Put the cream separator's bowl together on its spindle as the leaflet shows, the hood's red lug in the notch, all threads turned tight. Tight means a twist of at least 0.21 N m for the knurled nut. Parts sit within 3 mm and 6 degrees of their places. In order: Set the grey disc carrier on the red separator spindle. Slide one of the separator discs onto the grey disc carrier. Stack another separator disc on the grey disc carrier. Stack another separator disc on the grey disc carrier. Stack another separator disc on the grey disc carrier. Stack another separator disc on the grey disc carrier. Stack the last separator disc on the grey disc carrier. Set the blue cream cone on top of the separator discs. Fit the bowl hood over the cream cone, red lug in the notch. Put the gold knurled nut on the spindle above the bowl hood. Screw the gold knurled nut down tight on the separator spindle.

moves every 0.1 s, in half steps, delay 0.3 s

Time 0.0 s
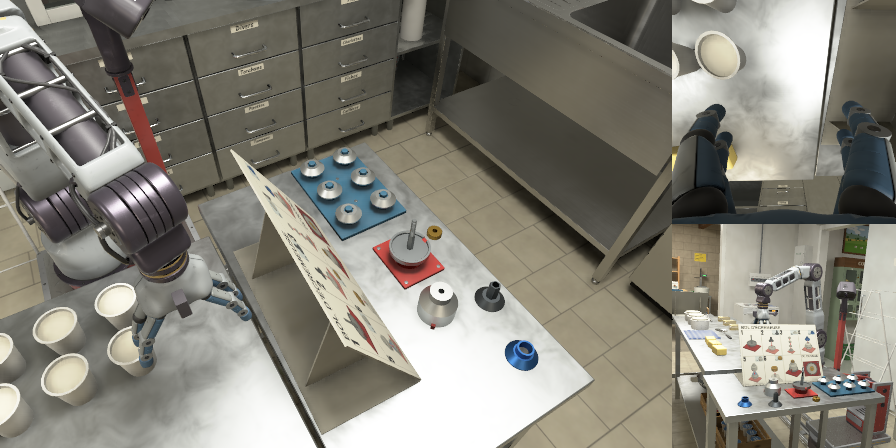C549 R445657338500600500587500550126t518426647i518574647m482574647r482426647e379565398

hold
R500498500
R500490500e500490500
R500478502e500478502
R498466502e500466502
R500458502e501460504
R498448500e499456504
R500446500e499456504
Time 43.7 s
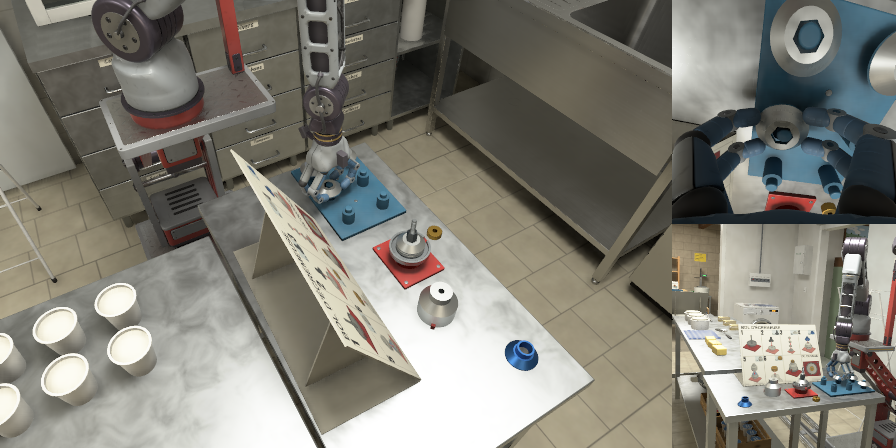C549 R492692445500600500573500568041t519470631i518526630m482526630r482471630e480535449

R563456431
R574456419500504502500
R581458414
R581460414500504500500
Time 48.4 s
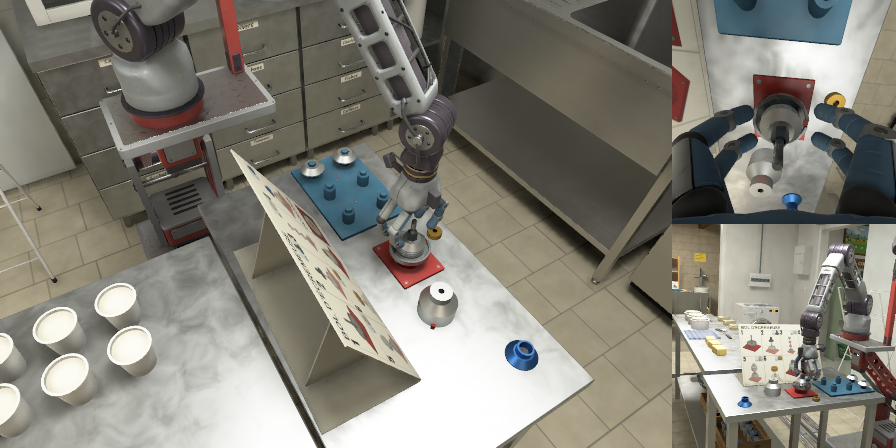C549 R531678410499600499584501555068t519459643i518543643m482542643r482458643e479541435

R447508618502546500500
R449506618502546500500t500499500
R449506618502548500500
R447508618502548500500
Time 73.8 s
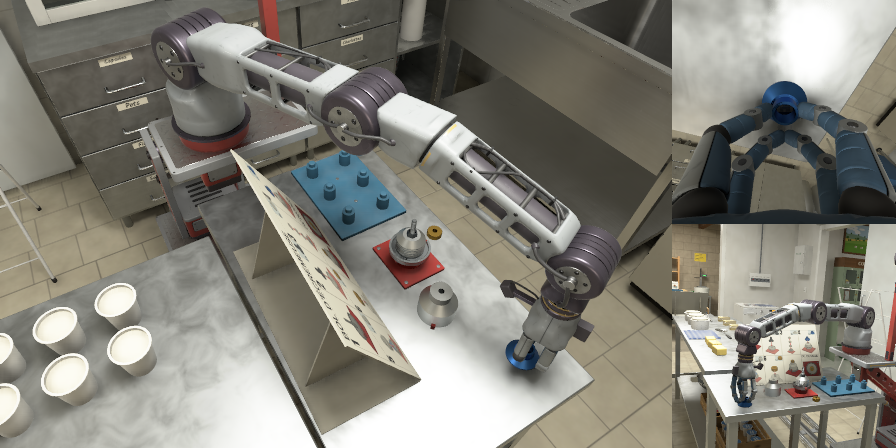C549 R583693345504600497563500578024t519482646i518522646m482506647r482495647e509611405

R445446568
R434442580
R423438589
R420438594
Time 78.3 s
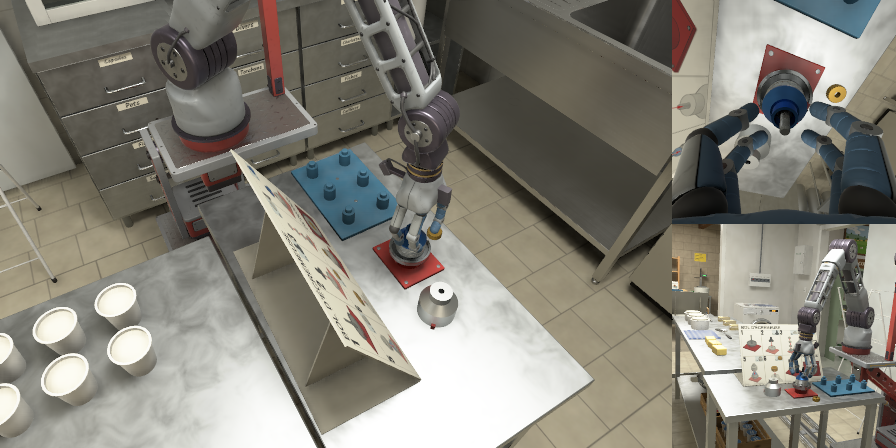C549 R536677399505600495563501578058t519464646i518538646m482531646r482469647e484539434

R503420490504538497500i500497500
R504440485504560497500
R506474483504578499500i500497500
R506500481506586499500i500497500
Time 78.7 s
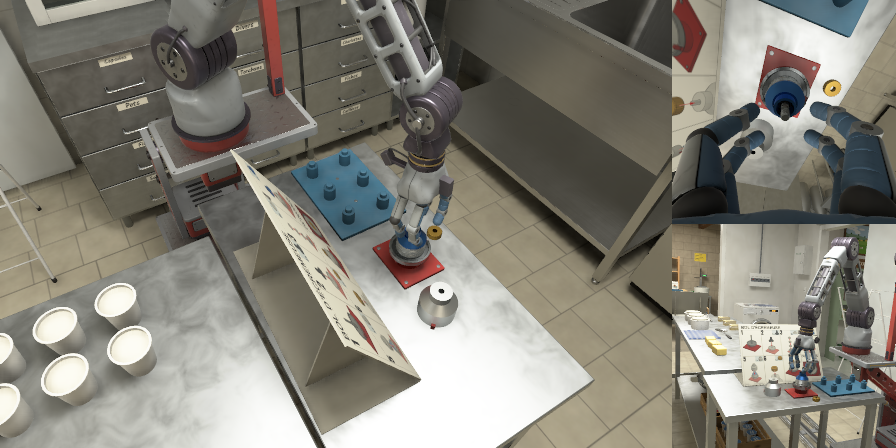C549 R536666398505600496570500572054t519466646i518537646m482532646r482468647e478534437

R505506479506586497500
R505510479506586497500
R505512479504588497500
R505510479504588497500
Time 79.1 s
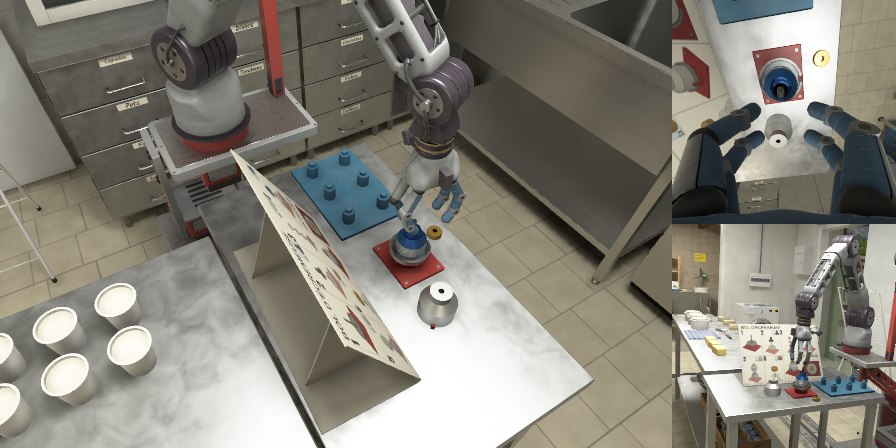C549 R537661395504600496597497525050t519467646i518533646m482532646r482468647e478535436

R505510479504588497500
R505510479504586497500
R506510481504586497500
R506512481504588497500
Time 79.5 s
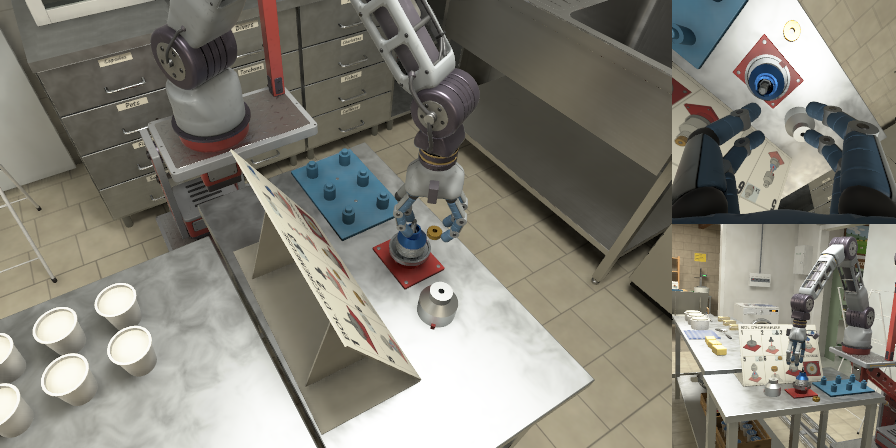C549 R538663391503600497596496472050t519467646i518533646m482532646r482468647e480536434

R505510479504588497500
R505510479504588497500
R505510479504586499500
R507512479504586499500
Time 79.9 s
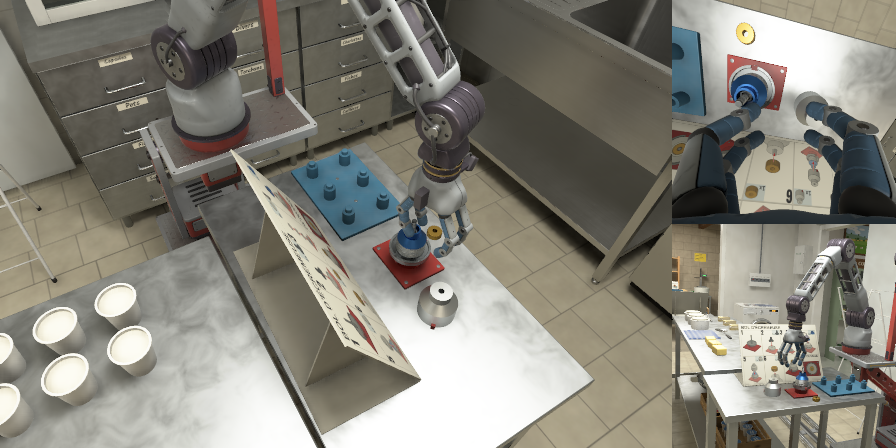C549 R540666387503600497556496417050t519467646i518533646m482532646r482468647e482540430

R505510479502588500500
R506510481502588500500
R506510481502588500500
R507510479502586498500
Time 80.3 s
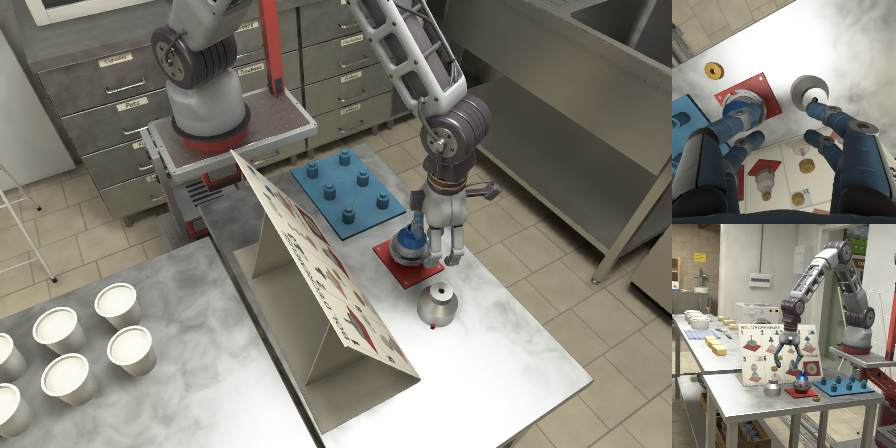C549 R541667383502600498506498400050t519467646i518533646m482532646r482468647e483542427

R505510479502586500500
R505510479502588500500
R506510481502588500500
R506512481502588500500
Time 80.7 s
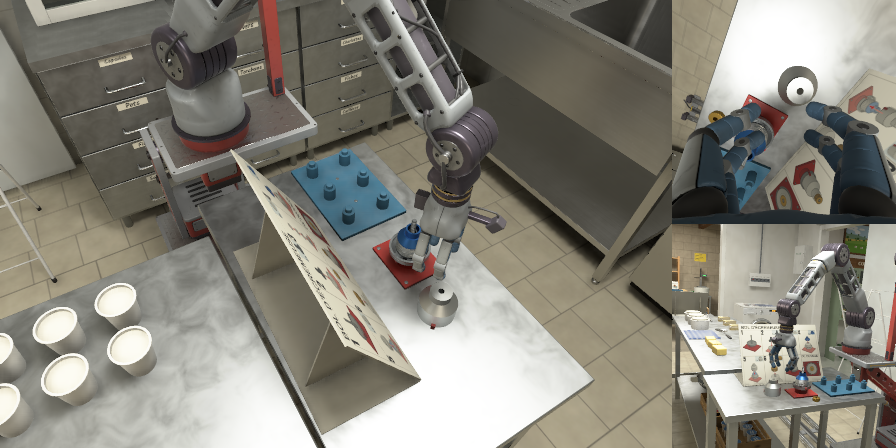C549 R542669379501600499447500415050t519467646i518533646m482532646r482468647e485545425

R507512479502586500500
R505512479502586500500
R506514481500584500500
R504518485500568500500
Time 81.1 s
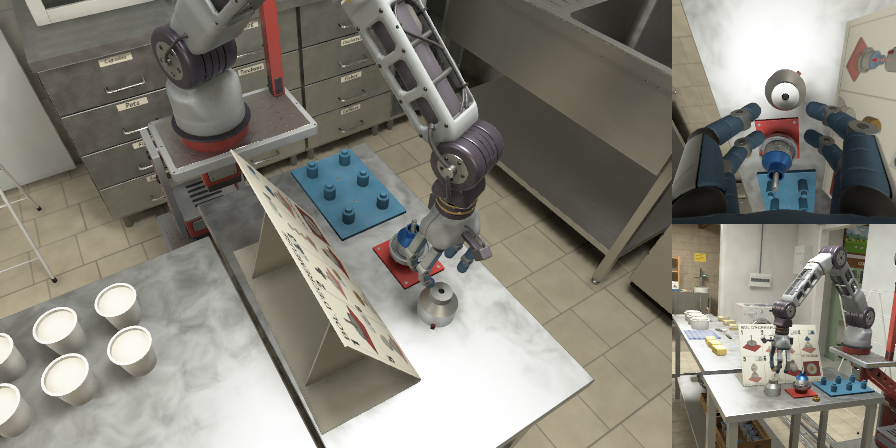C549 R543672375501600500408500462050t519467646i518533646m482532646r482468647e487548422

R503520490500546500500
R501514494500524500500
hold
hold
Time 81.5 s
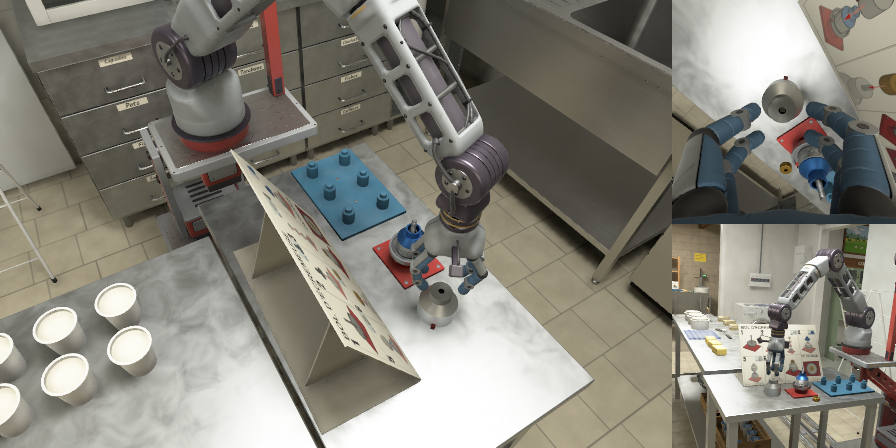C549 R544675371500600500401500517050t519467646i518533646m482532646r482468647e488552419

hold
hold
hold
hold
R500518502t500503500i500497500m500497500r500503500
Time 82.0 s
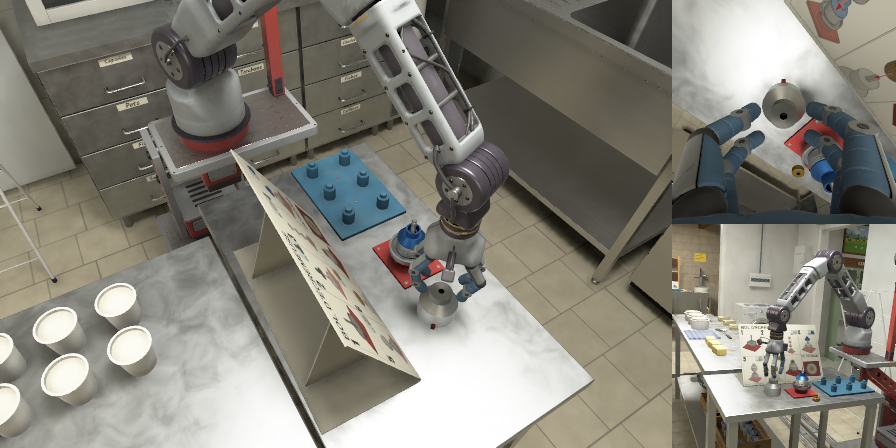C549 R544676370500600500404500527050t519467646i518533646m482532646r482468647e489553418

R503534504502500502500t500505500i500495500m500495500r500505500
R503544504r500505500
R500538502t500505500i500495500m500495500r500505500
R500522500t500505500i500495500m500495500r500505500
R500510500t500505500i500495500m500495500r500505500
R500500500t500505500i500495500m500495500r500505500
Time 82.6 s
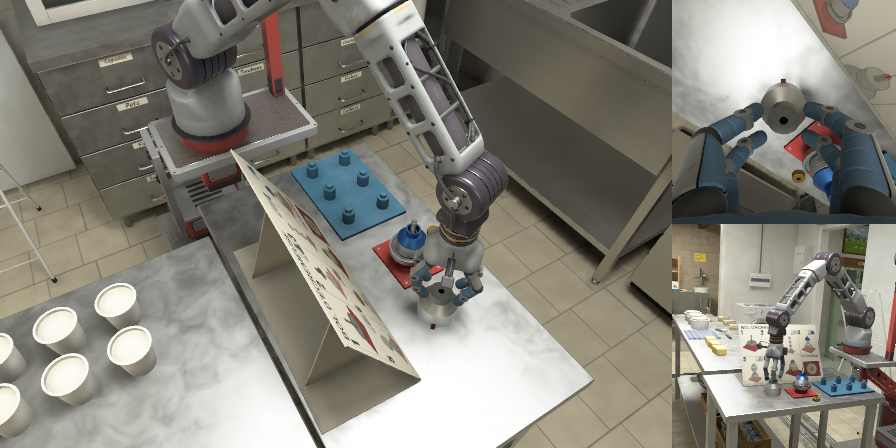C549 R545682371499600501404499527042t519471646i518529646m482528647r482472647e491556416

Rt500505500i500496500m500495500r500505500
Rt500505500i500496500m500495500r500505500
Rt499500500i500496500m500495500r500505500
Ri500496500m500495500r500505500
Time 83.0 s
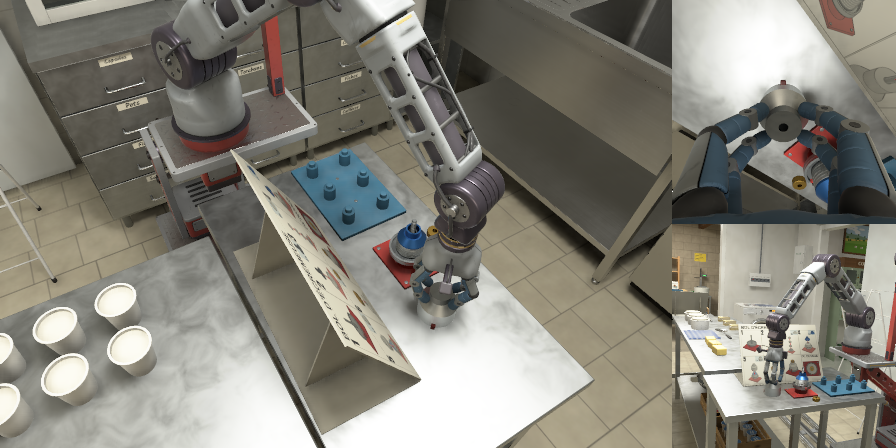C549 R545685371499600501404499527029t519478646i518522646m482522646r482478647e492558416

Rt500503499i500497499m500497499r500503499
Rt500509497i500492497m500491496r500509496
Rt500512496i500487495m500487494r500514494
R500496500m500487495
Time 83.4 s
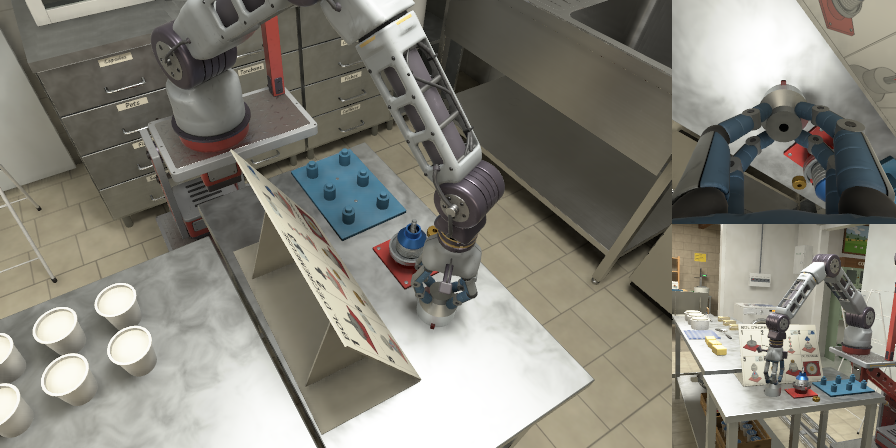C549 R545685371499600501404499527025t518479647i518519647m482518647r482481647e492558416

R500478500i500487495
R500452502500496500500i500486495m500487495r500513495
R499416506500484500500m500486495
R496392515500468500500t500510496i500485494m500485494r500515494
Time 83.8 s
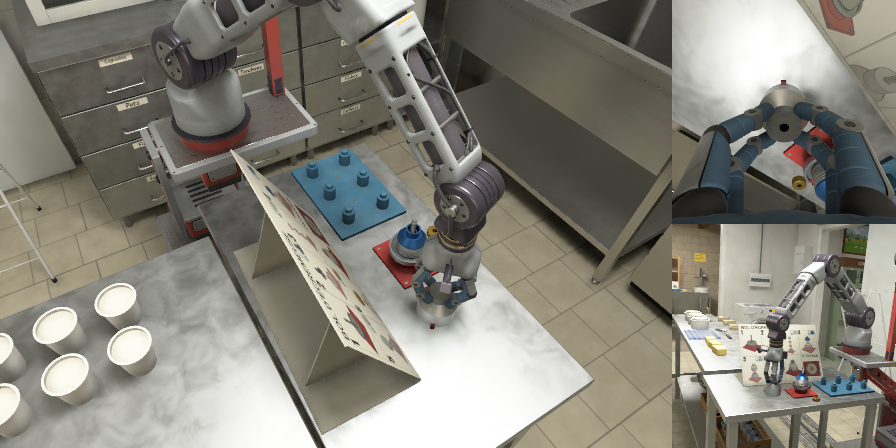C549 R545685371499600501404499527021t519482646i518519646m482517646r482483646e492558416

R491398525500446500500t500512496i500483494m500483494r500517494
R488424534500426500500t500513495i500482493m500482493r500518493
R487452536500416500500
R485466538500412500500
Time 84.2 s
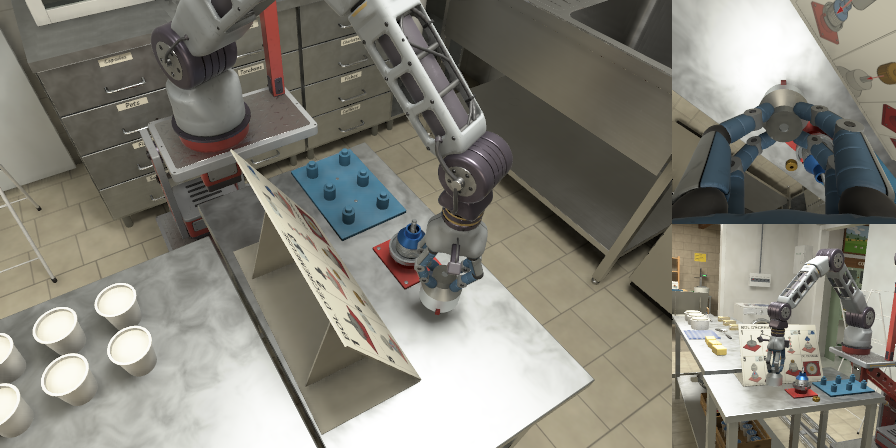C549 R544667373500600500401500512020t519482646i518518646m482517646r482483646e485547423

R487474540500412502500
R487474540502412502500
R487476538502412500500
R487474538502412500500
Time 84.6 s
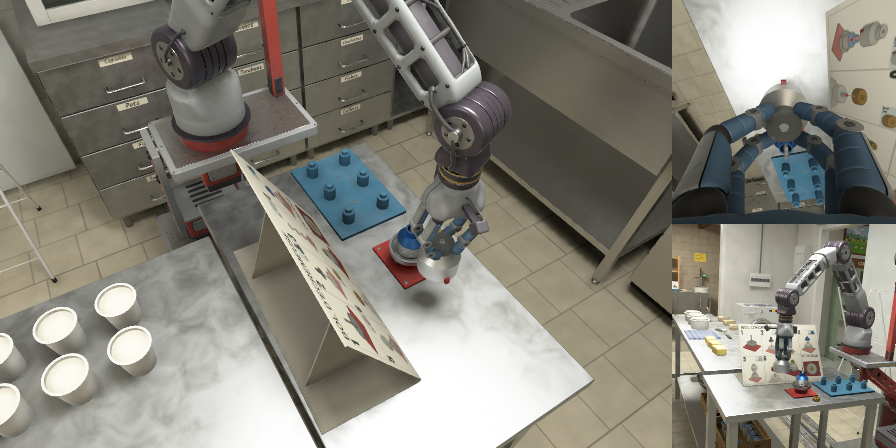C549 R542658379500600500408500462019t519483646i518518646m482517646r482484646e481541428

R487474540500412500500
R487474540500412500500
R485474538502412500500
R485476538502412500500
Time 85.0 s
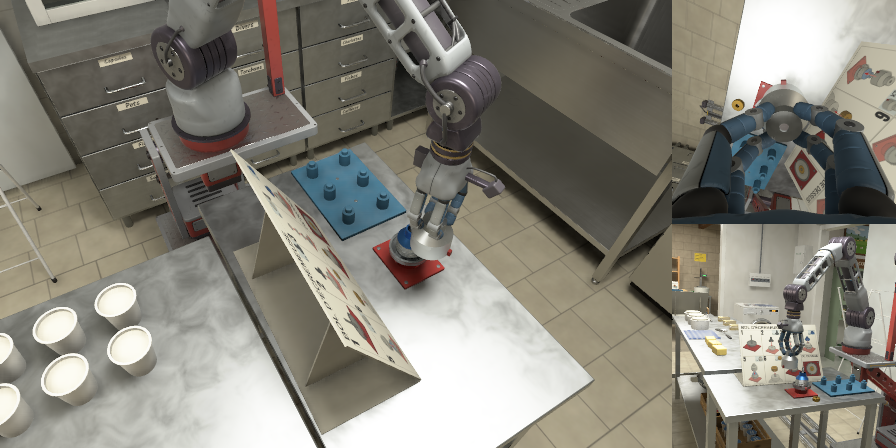C549 R539652389499600501454500411019t519483646i518518646m482516646r482484646e477534435

R487484540502412500500
R489494538500418500500
R492514527500440500500
R494526515502464500500
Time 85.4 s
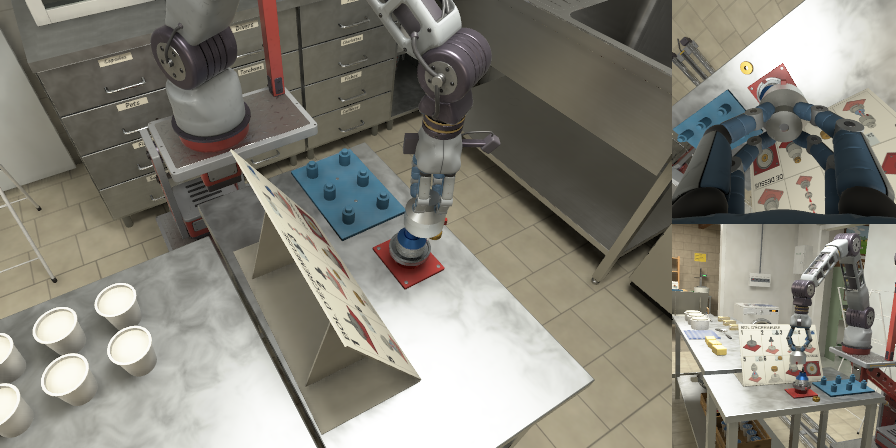C549 R536648395499600501506501400019t519483646i518518646m482516646r482484646e473531439

R497522506502482502500
hold
R500500500500500500500
hold
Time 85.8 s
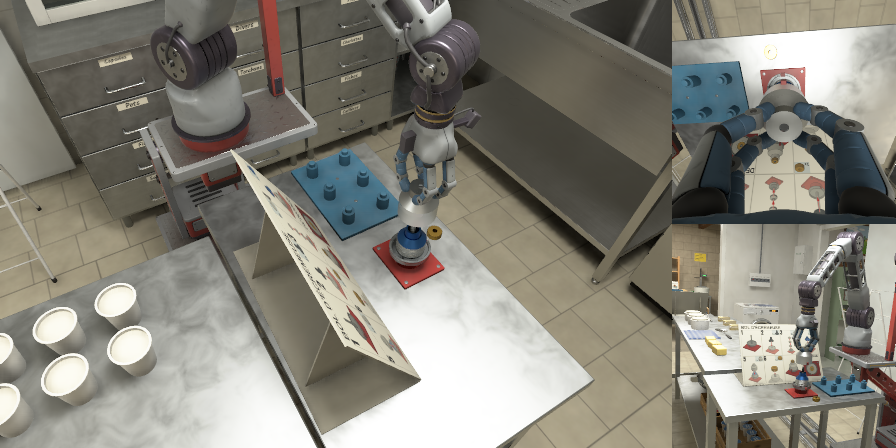C549 R534650401499600501548501413019t519483646i518518646m482516646r482484646e472529442

hold
hold
hold
R500514500498500500500
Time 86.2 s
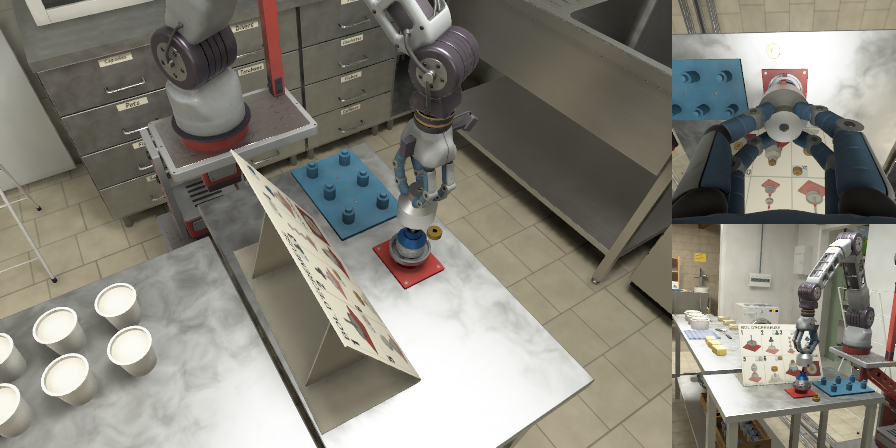C549 R534651401499600502551502414019t519483646i518518646m482516646r482484646e473530441

R502532502496498501500
R502552502496498501500
R502564500
R500568498
R500564500
R498552500
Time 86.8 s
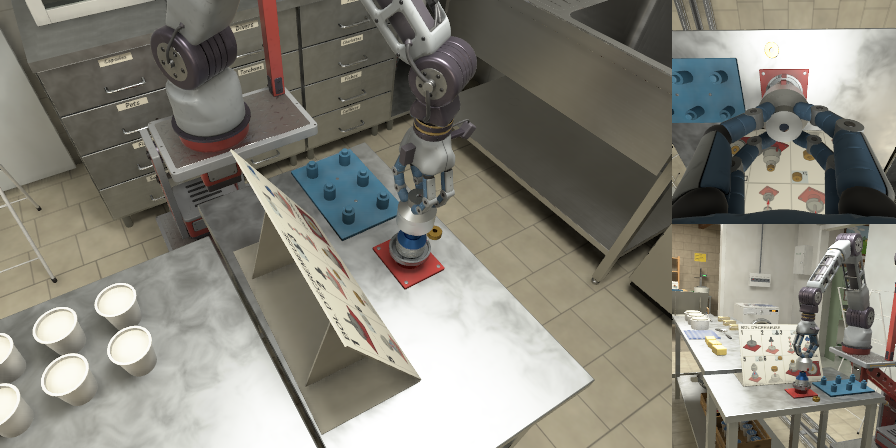C549 R534658402498600499551500414019t519483646i518518646m482516646r482484646e477533439

R500540500
R500530498
R500524500
R500516500
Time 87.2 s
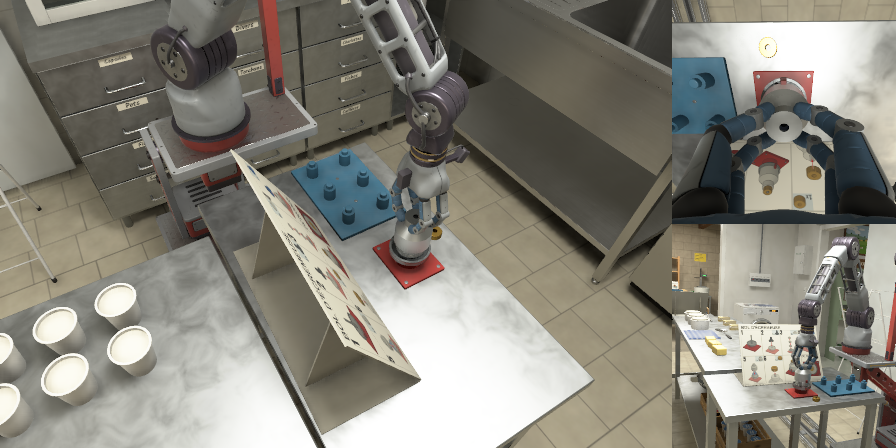C549 R534670402498600499551500414019t519483646i518518646m482516646r482484646e482537436

hold
hold
Rt499506498i500490497m500491497r500509497
Rt500501500i500499500m500499500r500501500
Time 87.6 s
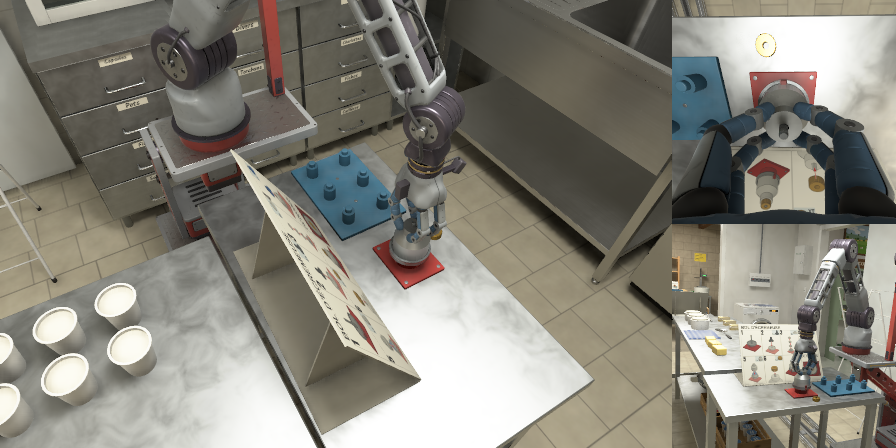C549 R534675401498600499551500414019t519483646i518518646m482516646r482483646e484539434

Rt500499500i500501500m500501500r500499500
hold
Rt500499500i500501500m500501500r500499500
Ri500501500m500501500
Rt500495500i500505500m500505500r500495500
Rt499490500i500510500m500511500r500489500
Rt499488500i500511500m500513500r500487500
Rt499493500i500507500m500508500r500492500
R500496500t500502500i500498500m500499500r500502500
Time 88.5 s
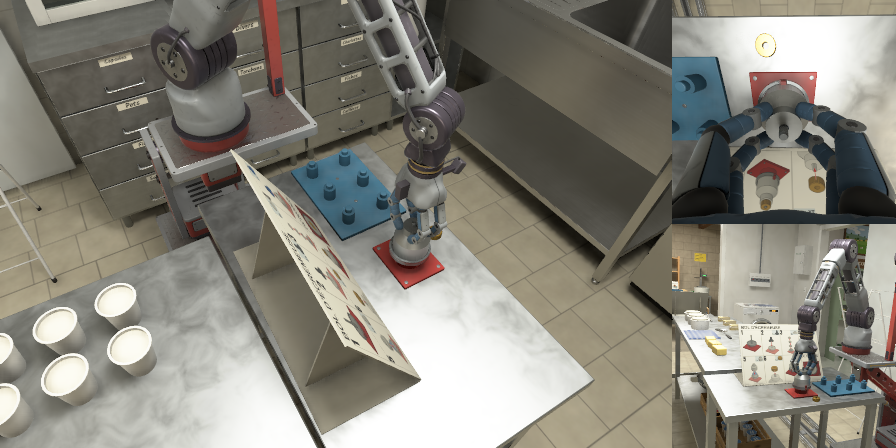C549 R534675401499600499551500414026t520480646i518521646m482520646r482480646e484539434

R502476502i500494499m500493499r500507499
R505458505t500500501i500500501m500499500r500501500
R517456518t500501500i500499500m500498500r500501500
R533474536t500503499i500496499m500496499r500504499
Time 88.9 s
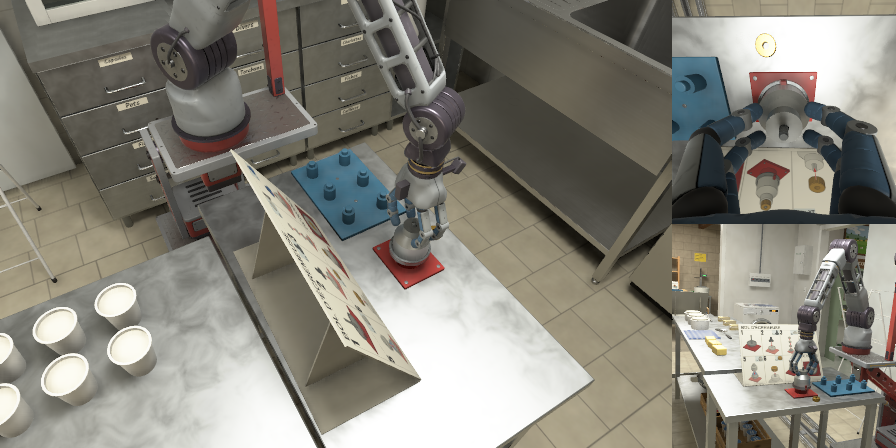C549 R534674401498600499551500414042t519471646i518529646m482529646r482471646e484539435

R554508559500498498500t500510498i500487497m500488497r500513497
R566542572t500501500i500499500m500499500r500500501
R559572563502498498500m500504501
R542586545i500506502m500506502
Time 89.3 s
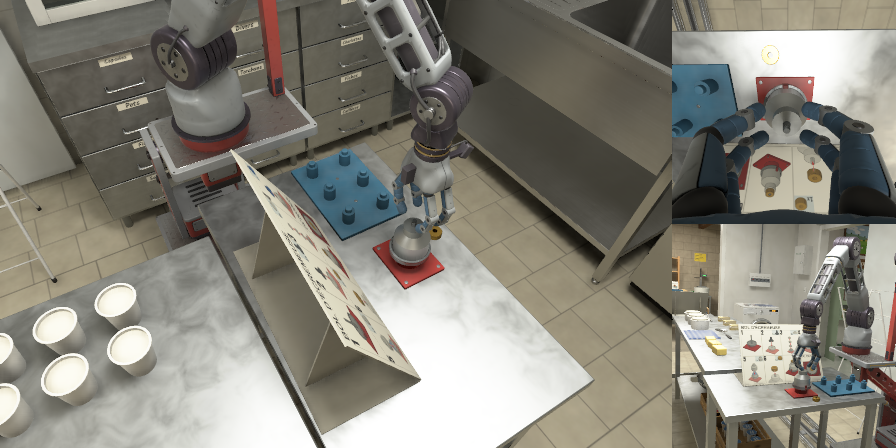C549 R539667406499600499552500414035t519474646i518525646m482524646r482475646e484537440

R521582523
R510564511r500499500
R502536500
hold
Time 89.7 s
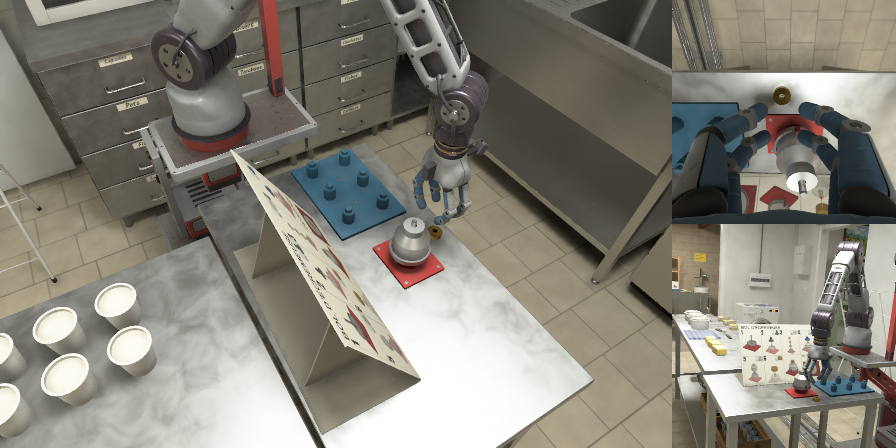C549 R549680417500600500552500415034t519475646i518525646m482525646r482475647e494544442

hold
hold
hold
hold
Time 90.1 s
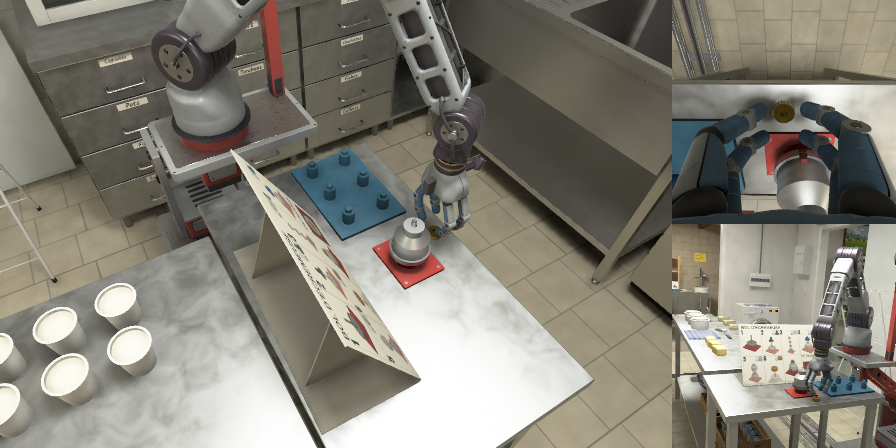C549 R550688418500600500553500415036t519474646i518526647m482526647r482474647e499549440

hold
R500518500t500503500i500496500m500497500r500504500
R498536502t500504500i500495500m500495500r500506500
R498546502t500504500i500495500
R498538500t500504501i500495500m500495500r500506500
R500524500t500504501i500495500m500495500r500506500
R500508500t500504500i500495500m500495500r500506500
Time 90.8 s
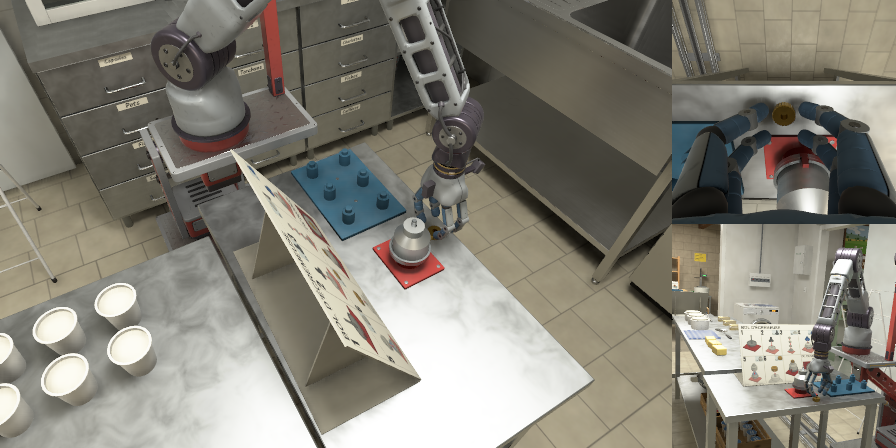C549 R550693419500600500553500415029t519478646i518523647m482522647r482478647e502552439

Rt500506500i500495500m500495500r500506500
Rt500506500i500495500m500495500r500506500
Rt500505500i500495500m500495500r500506500
Rt500506500i500499500m500495500r500501500
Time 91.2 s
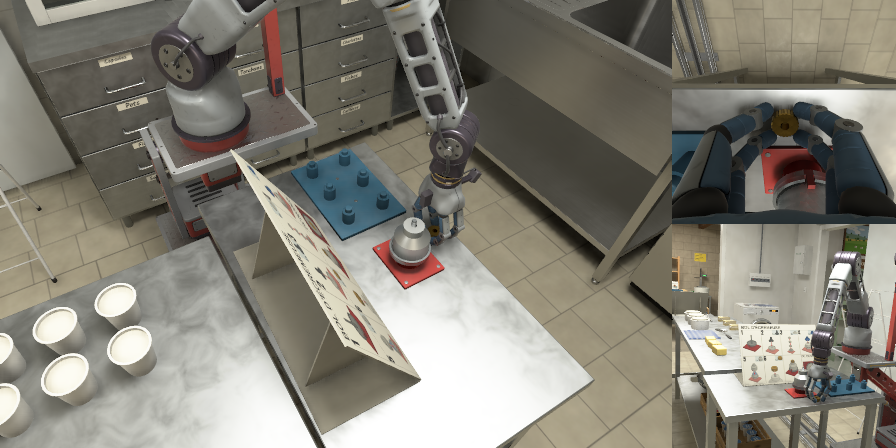C549 R550697419500600500553500415019t519482647i518517647m482517647r482485647e503554439

Rt500506500m500499500
Rt500503499i500494498m500496498r500506498
Rt500504497i500487495m500491496r500512495
Rt500502498i500490497m500493497r500509497
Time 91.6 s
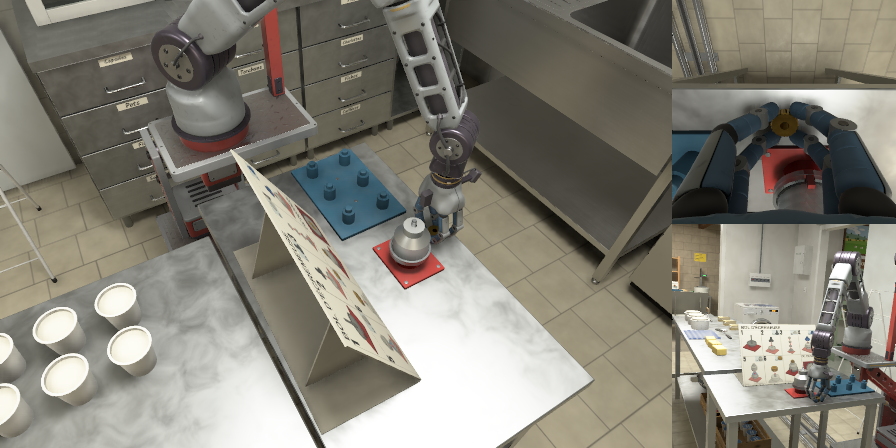C549 R550697419500600500553500415010t519489647i518515647m482513647r482488648e503554439

R500496500i500493497r500506497
R500478500i500494498m500496499r500506498
R500454500500498500500
R498418498500488500500
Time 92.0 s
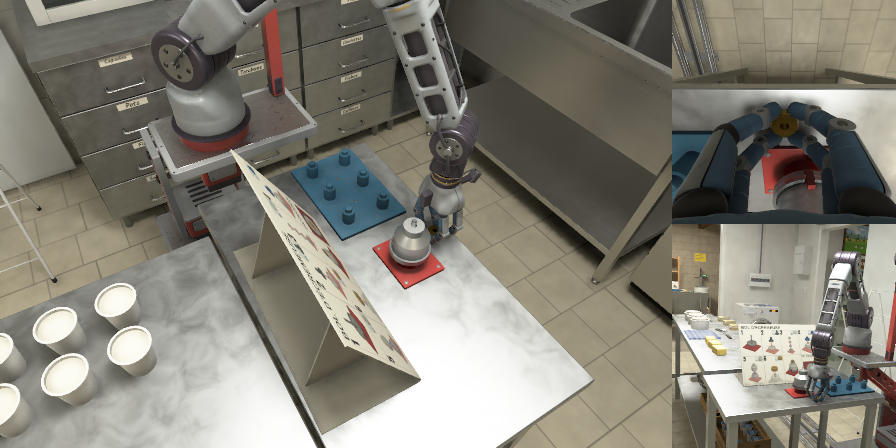C549 R550697419500600500553500415007t519490646i518512646m482511646r482490647e503554439

R497394494500474500500
R493404491500452500500t499505498i500492497m500493497r500508497
R488436487500434502500i500491497r500509497
R486466486500420502500m500492497
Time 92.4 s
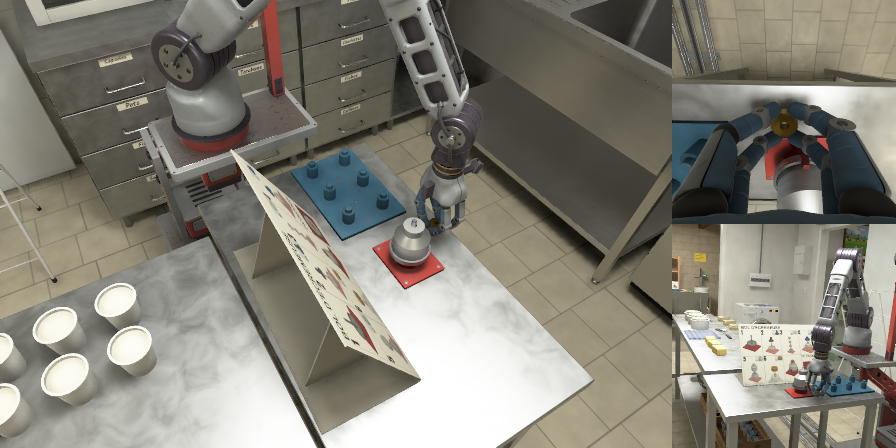C549 R549685418500600500557500418007t519489646i518512647m482512646r482490647e495545442

R486480486500414500500
R486486486500410500500
R486486484500410502500r500509496
R486484484500410502500
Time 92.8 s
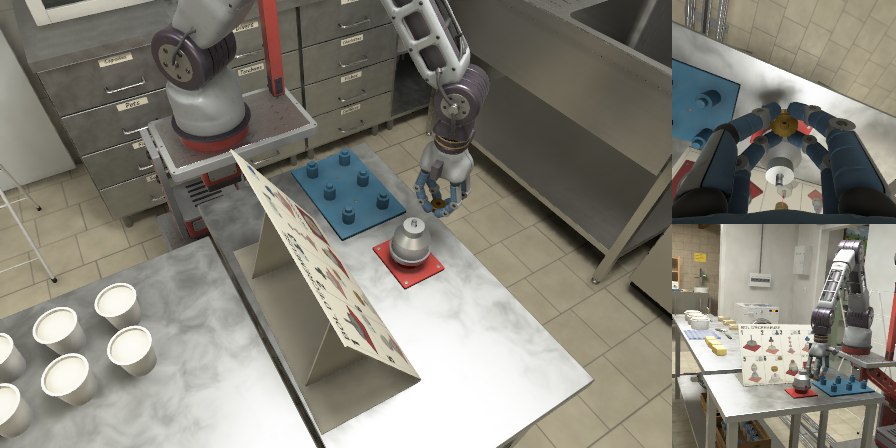C549 R547673416500600500589500453006t519490646i518512647m482511646r482490647e489540442

R486484484500412500500
R486484484500412500500
R486486484498410500500
R486486484498410500500
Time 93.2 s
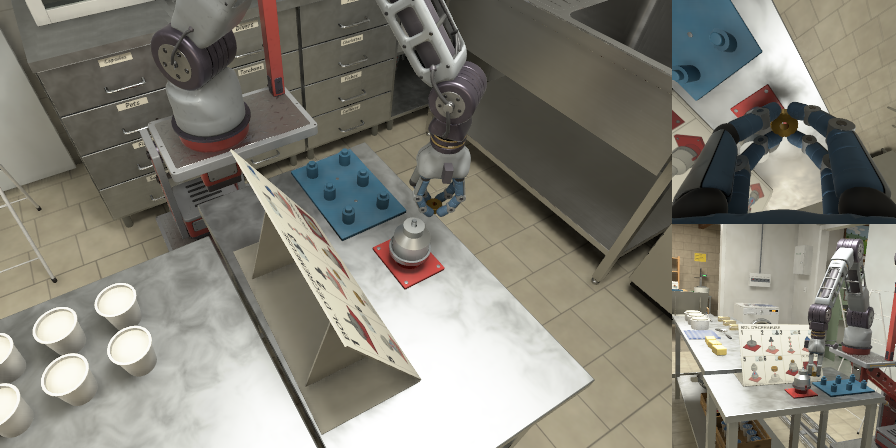C549 R545671413500600500600500507006t519490646i518512647m482511646r482490647e487539441

R486486486500410500500
R486486484500410502500
R486484484500410500500
R486484484500410500500
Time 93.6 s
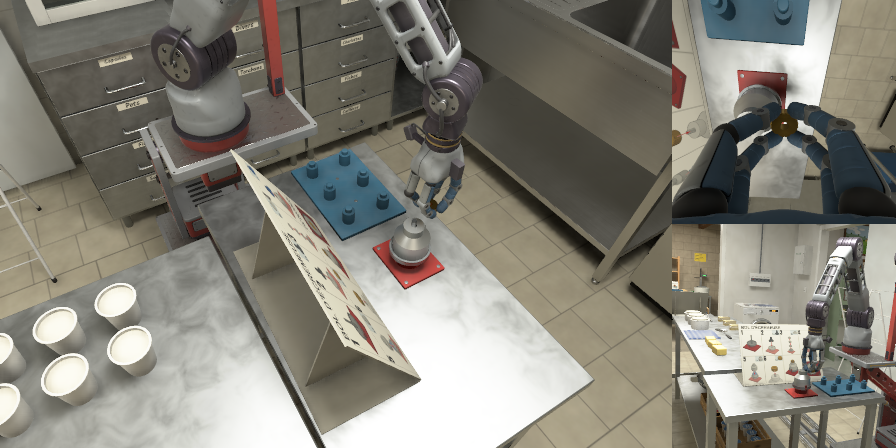C549 R542668410500600500577500564006t519490646i518512647m482511646r482490647e484537441

R486486486500410500500
R486486486500410502500
R486486484500410500500
R486486484500412500500
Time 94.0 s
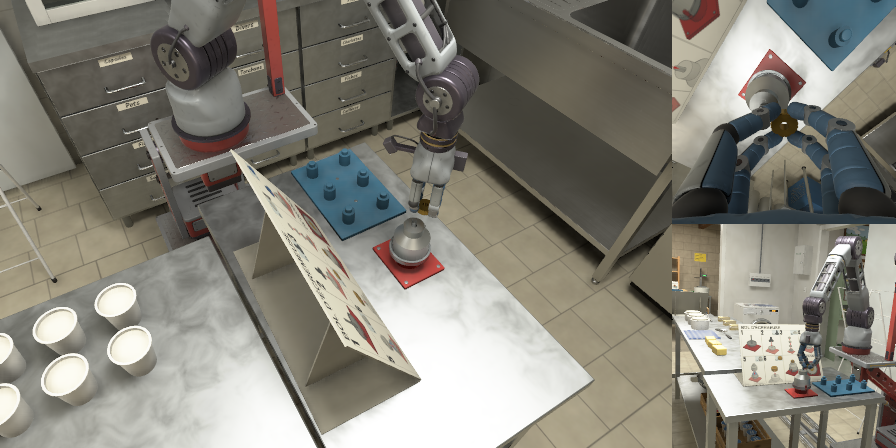C549 R538664406500600500516500599006t519490646i518512647m482511646r482490647e481535440

R486490486500416500500
R488504489500432500500
R493516493500454500500
R497514496500478500500
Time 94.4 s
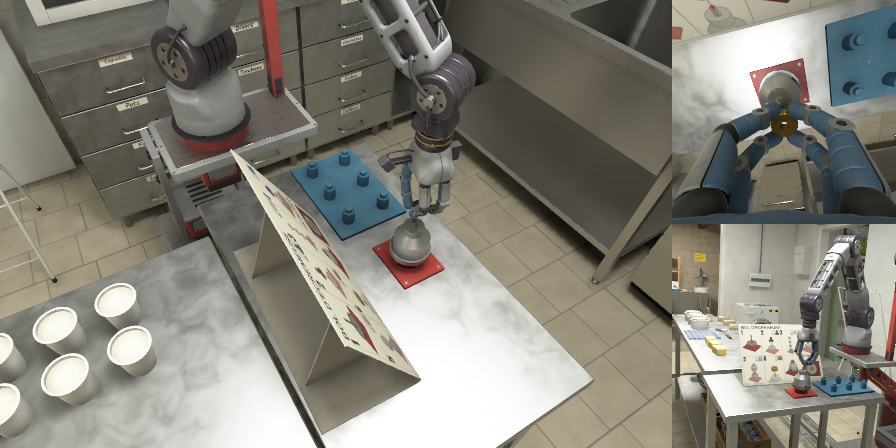C549 R536662403499600501456499590006t519490646i518512647m482511646r482490647e478533439

R500506498500492500500
hold
hold
hold
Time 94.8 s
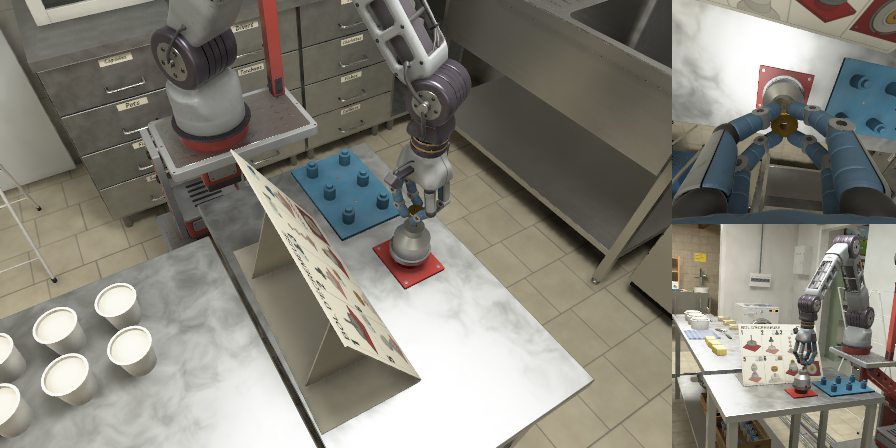C549 R534664402499600501432499573006t519490646i518512647m482511646r482490647e479534438

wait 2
R498506498498500500500
R497514496
R498518498
R500518498
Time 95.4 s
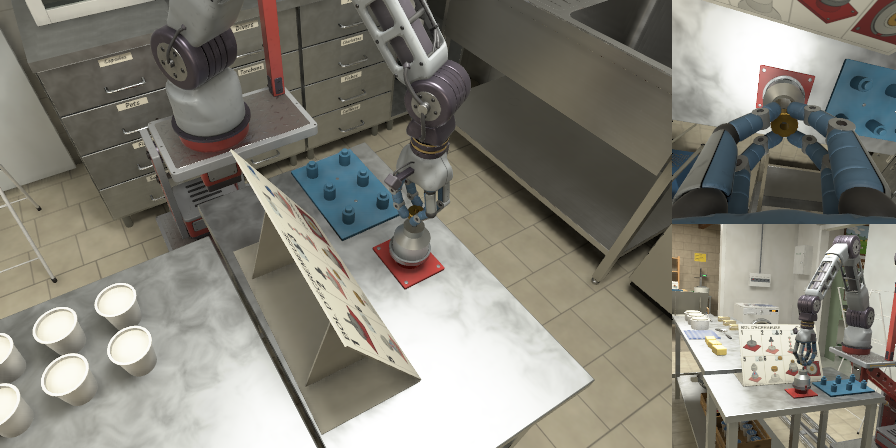C549 R534664402499600501432499573006t519490646i518512647m482511646r482490647e479534438

R500516500
R500514500
R500508500
hold
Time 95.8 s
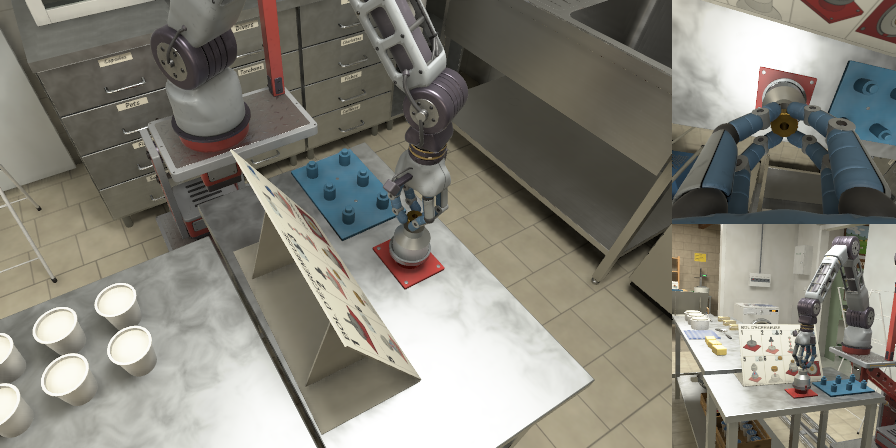C549 R534668401499600500432500573006t519490646i518512647m482511646r482491647e480536436

hold
R498502500500524500500
R498500500500550500500
R498500500500582500500
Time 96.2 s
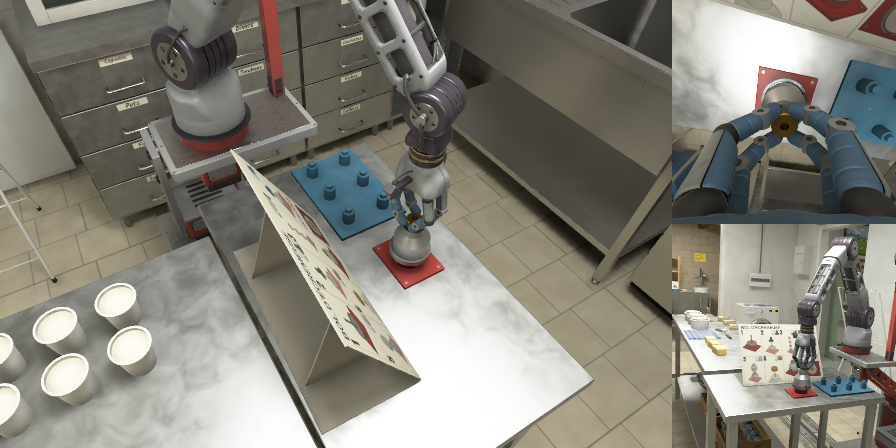C549 R534669401499600500432500573005t519490646i518511646m482511646r482490647e481536436

R500500500500604500500
R500500500500616500500
R498500500500620498500
R498500500500620498500
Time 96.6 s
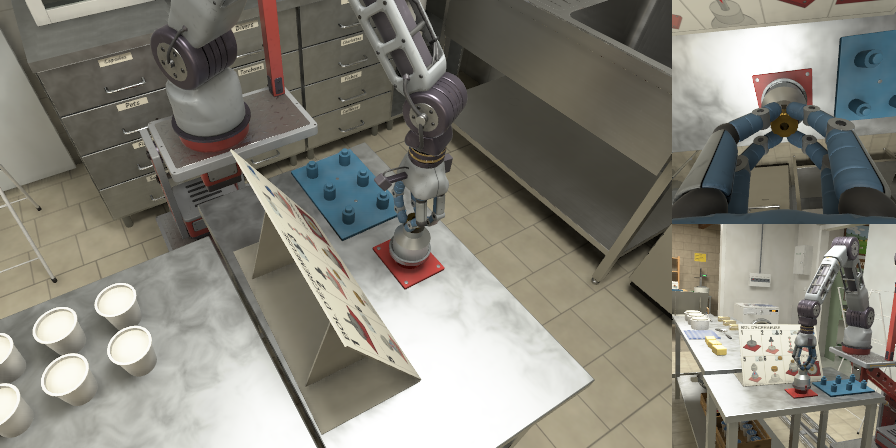C549 R534669401499600500476500597005t519490646i518511646m482511646r482490647e481536436

R500500500500620500500
R500500500500618500500
R500498500500618498500
R500498500500618498500
